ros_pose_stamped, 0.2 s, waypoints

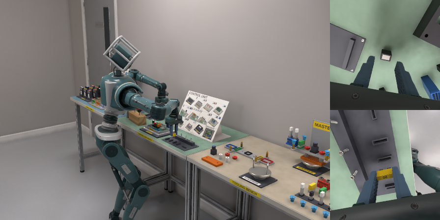R 331 -283 69, 0 0 -100, -95 -31 0, 28. L 415 239 64, 0 0 -100, 49 -87 0, 39. Base. Camera -420 -2356 880, 30 91 -28, 95 -32 0
right_pose: {position: {x: 0.3307, y: -0.2833, z: 0.0690}, orientation: {x: -0.809, y: 0.587, z: 0.000, w: 0.001}}
right_gripper: {position: 0.0278}
left_pose: {position: {x: 0.4154, y: 0.2388, z: 0.0644}, orientation: {x: -0.967, y: -0.254, z: 0.001, w: 0.001}}
left_gripper: {position: 0.0393}
base: {forward: 0.0000, left: 0.0000, turn_left: 0.000}

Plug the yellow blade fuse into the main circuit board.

right_pose: {position: {x: 0.3244, y: -0.2327, z: 0.0820}, orientation: {x: -0.810, y: 0.587, z: 0.000, w: 0.000}}
right_gripper: {position: 0.0179}
left_pose: {position: {x: 0.4157, y: 0.2391, z: 0.0639}, orientation: {x: -0.967, y: -0.254, z: 0.002, w: 0.001}}
base: {forward: -0.0001, left: 0.0001, turn_left: 0.000}
